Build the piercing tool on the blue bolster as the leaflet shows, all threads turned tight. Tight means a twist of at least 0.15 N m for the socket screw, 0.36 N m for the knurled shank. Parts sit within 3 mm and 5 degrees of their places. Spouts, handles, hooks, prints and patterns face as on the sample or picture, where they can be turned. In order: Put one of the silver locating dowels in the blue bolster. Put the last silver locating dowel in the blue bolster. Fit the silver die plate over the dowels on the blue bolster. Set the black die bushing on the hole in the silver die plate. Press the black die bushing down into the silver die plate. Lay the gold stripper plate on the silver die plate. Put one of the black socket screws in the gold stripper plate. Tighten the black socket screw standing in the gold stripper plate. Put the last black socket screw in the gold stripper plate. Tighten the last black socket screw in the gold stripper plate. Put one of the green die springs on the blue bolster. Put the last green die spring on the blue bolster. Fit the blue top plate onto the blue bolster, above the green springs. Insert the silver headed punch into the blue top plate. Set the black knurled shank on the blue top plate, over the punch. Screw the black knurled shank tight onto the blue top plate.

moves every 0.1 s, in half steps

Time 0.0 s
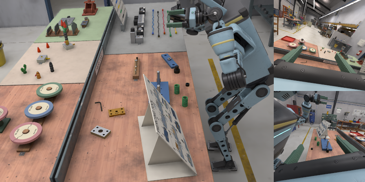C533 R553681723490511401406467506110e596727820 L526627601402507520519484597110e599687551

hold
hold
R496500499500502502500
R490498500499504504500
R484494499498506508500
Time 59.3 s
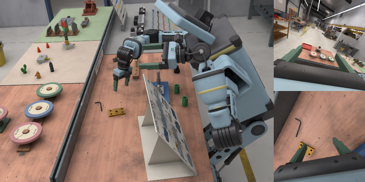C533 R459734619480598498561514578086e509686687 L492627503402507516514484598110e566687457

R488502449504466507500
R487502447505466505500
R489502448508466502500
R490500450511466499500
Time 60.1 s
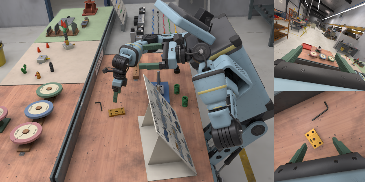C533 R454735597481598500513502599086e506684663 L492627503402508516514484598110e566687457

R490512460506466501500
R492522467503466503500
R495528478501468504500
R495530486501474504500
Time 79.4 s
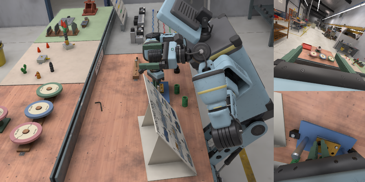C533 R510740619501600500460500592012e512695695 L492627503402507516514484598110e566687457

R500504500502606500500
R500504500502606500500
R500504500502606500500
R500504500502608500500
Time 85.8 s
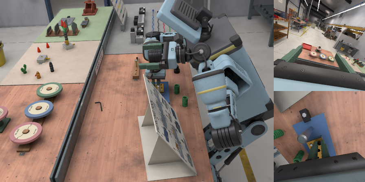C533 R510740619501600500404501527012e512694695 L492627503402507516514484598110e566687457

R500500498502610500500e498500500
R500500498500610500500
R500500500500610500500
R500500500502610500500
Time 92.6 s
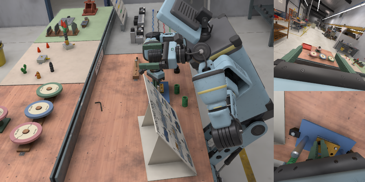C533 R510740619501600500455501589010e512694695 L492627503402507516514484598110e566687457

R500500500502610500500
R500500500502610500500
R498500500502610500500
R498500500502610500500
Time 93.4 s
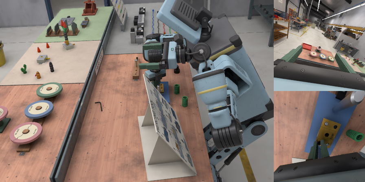C533 R510740619501600500592499539010e512697695 L492627503402507516514484598110e566687457

R500500500502524500500
hold
hold
R500500500502496500510
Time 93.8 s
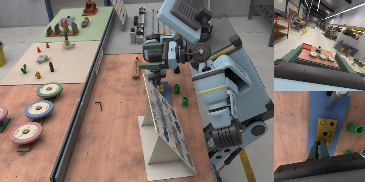C533 R510740619501600500596499529010e512697695 L492627503402507516514484598110e566687457

R500500500502488500508
R500500500500452500500
R500500500500412500500
R500500500500394500500
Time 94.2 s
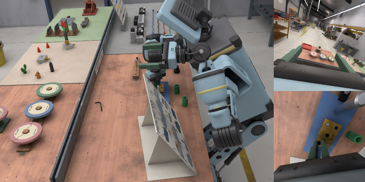C533 R510740619501600501579499561018e512697695 L492627503402507516514484598110e566687457

R500500500500390500500e499488502
R500500500500390500500
R500500500498390499500
R500500500498392499500
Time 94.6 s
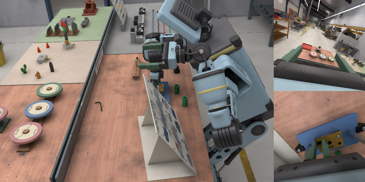C533 R510740619501600500509499600018e512695695 L492627503402507516514484598110e566687457

R500500500500392500500
R500500500500390500500
R500500500500390500500e499488504
R500500500498390500500
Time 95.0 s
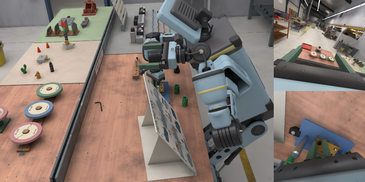C533 R510740619501600501433500574018e512694695 L492627503402507516514484598110e566687457

R500500500498390500500
R500500500500390498500
R500500500500390500500
R500500500498392500500
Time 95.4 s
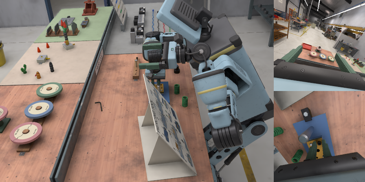C533 R510740619501600501400501501018e512693695 L492627503402507516514484598110e566687457

R500500500498392500500
R500500500500390500500e500492498
R500500500500390500500
R500500500500392498500
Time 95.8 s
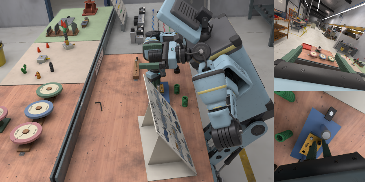C533 R510740619501600501431501427018e512692695 L492627503402507516514484598110e566687457

R500500500500392498500
R500500500500390500500e499490502
R500500500498390500500
R500500500498390500500
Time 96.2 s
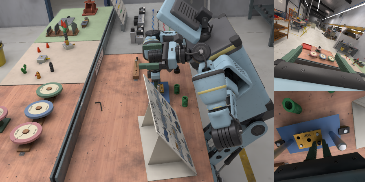C533 R510740619501600500507500400018e512691695 L492627503402507516514484598110e566687457

R500500500500392500500
R500500500500392500500
R500500500500390500500
R500500500500390500500
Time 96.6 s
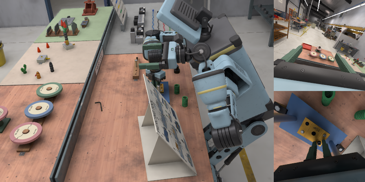C533 R510740619501600500578499437018e512691695 L492627503402507516514484598110e566687457

R500500500500398500482e500494498
R500500500500434498500
R498500500500480500500
R500500500500540500500
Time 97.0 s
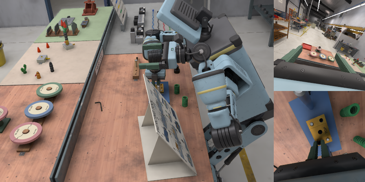C533 R510740619501600501598499481012e512690695 L492627503402507516514484598110e566687457

R500500500500588500500
R500500500500608500500
R500500500502610500500e500498498
R500500500502610500500
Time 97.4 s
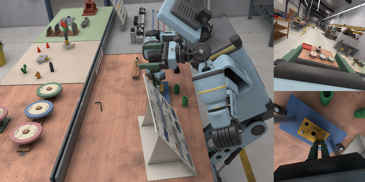C533 R510740619501600500560499420011e512691695 L492627503402507516514484598110e566687457

R500500500502610500500
R500500500500608502500
R500500500500610502500
R500500500502610500500e499502496
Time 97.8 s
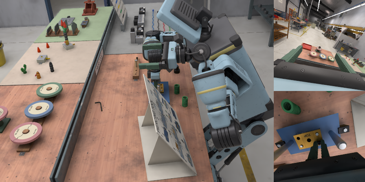C533 R510740619501600500482500402011e512692695 L492627503402507516514484598110e566687457

R500500500502610500500
R500500500502610500500
R500500500502610501500
R500500500502610501500e499500496
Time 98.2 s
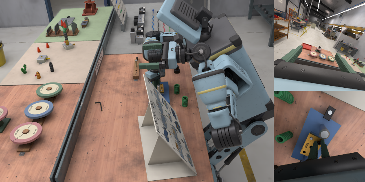C533 R510740619501600500415501447011e512693695 L492627503402507516514484598110e566687457

R500500498502610500500
R500500498500610500500
R500500498500610500500
R500500498500610500500e500500500
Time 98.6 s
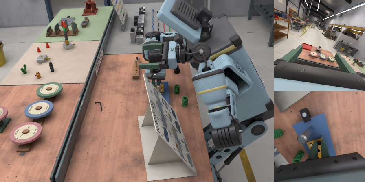C533 R510740619501600501403501526011e512694695 L492627503402507516514484598110e566687457

R500500498500610500500
R500500498502610500500
R500500498502610500500
R498500499500610502500
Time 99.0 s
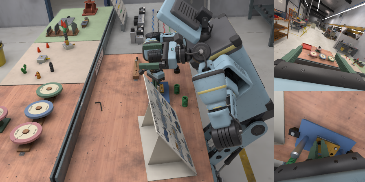C533 R511740619502600501454500589011e512694695 L492627503402507516514484598110e566687457

R498500499500610502500
R498500500502610501500
R498500500502610501500e500500498
R498500500502610501500
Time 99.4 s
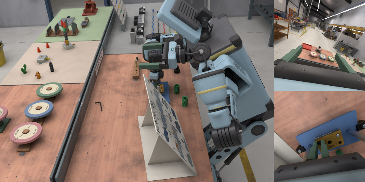C533 R511740619502600500534499594011e512696695 L492627503402507516514484598110e566687457

R498500500502610501500
R498500500502612500500
R498500500502604500500
R498500500502564500500
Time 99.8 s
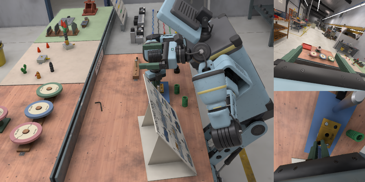C533 R510740619501600500592499540011e513698695 L492627503402507516514484598110e566687457

R498500500502522500500
hold
hold
R498500500500496500510
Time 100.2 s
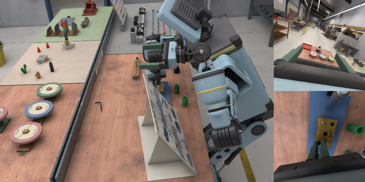C533 R510740619502600500595498530011e513698694 L492627503402507516514484598110e566687457

R498500500500488500507
R500500500500450500500
R502500500500412500500e498488500
R502500500500394500500
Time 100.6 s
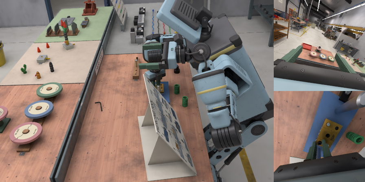C533 R510740619501600500579499562018e512697695 L492627503402507516514484598110e566687457

R500500502500392500500
R500500500498390500500
R500500500498390500500
R500500500500390500500
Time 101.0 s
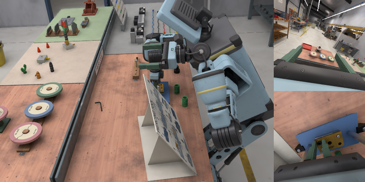C533 R510740619501600500508500600018e512696695 L492627503402507516514484598110e566687457

R500500500500392500500e498488500
R500500500500392498500
R500500500500390498500
R500500500498390500500
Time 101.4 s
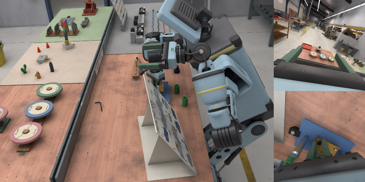C533 R510740619502600501433500574018e512694695 L492627503402507516514484598110e566687457

R500500500498392500500
R500500500498392500500
R500500500500390500500e499488502
R500500500500390500500
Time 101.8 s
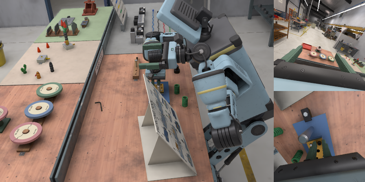C533 R510740619501600501400501501018e512693695 L492627503402507516514484598110e566687457

R500500500500390498500
R500500500500392498500
R500500500498392500500
R500500500498390500500
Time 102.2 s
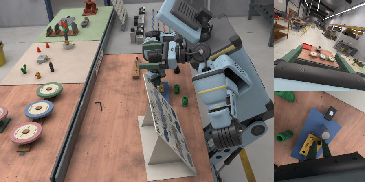C533 R510740619501600501431501428018e512692695 L492627503402507516514484598110e566687457

R500500500500390500500
R500500500500392500500e500492498
R500500500500390500500
R498500500498390499500
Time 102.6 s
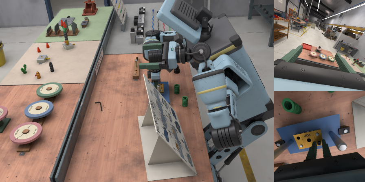C533 R510740619501600501506501400018e512691695 L492627503402507516514484598110e566687457

R500502500500392498500
R500500500500392500500
R500500500498390500500e500490498
R500500500498390500500
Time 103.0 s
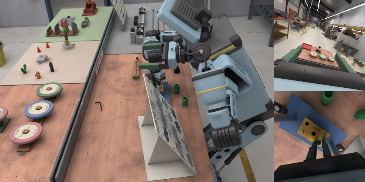C533 R510740619501600500577499437018e512690695 L492627503402507516514484598110e566687457

R500500502500398500482
R500500500500434500500
R500500500500482500500
R500500500500540500500
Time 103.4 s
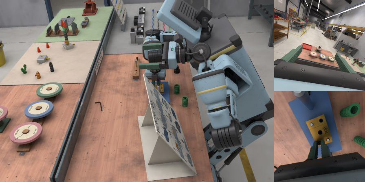C533 R510740619501600501598499480012e512690696 L492627503402507516514484598110e566687457

R500500500500586500500
R500500500500606500500
R500500500502610500500e499500496
R500500500502610500500
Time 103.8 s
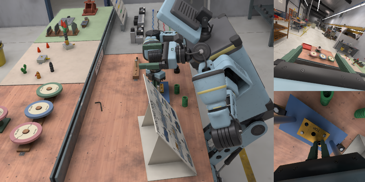C533 R510740619501600501560500420012e512691695 L492627503402507516514484598110e566687457

R500500500500610500500
R500500500500612500500
R500500500502612500500
R500500500502610500500e499498496
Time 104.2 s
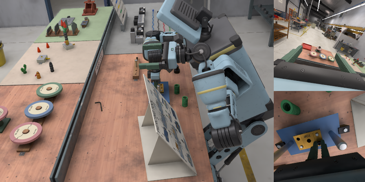C533 R510740619502600500481501402012e512692695 L492627503402507516514484598110e566687457

R500500500502610500500
R500498500502610501500
R500498500502610501500
R500498500500612500500
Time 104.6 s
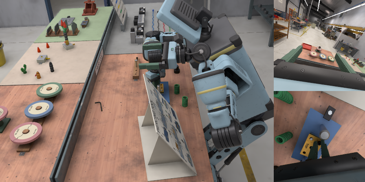C533 R510740619501600501415501447012e512692695 L492627503402507516514484598110e566687457

R500498500500612500500
R500498500502610500500e499498502
R500498500502610500500
R500498500502610500500
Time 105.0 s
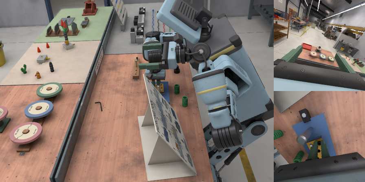C533 R510740619501600500404501528012e512693695 L492627503402508516514484598110e566687457

R500498500502610500500
R500498500502612500500
R500500500502612501500
R500500500500612502500
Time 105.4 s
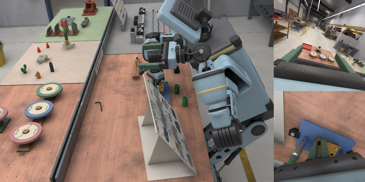C533 R510740619501600501455500589012e512695695 L492627503402507516514484598110e566687457

R500500500500612500500e501498504
R500500500500612500500
R500500500502614500500
R500500500502614500500
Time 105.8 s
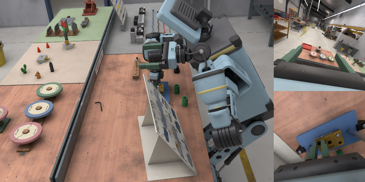C533 R510740619501600501536499593013e512695695 L492627503402507516514484598110e566687457

R500500500500604500500
R500500500500564500500
R500500500500522500500
hold
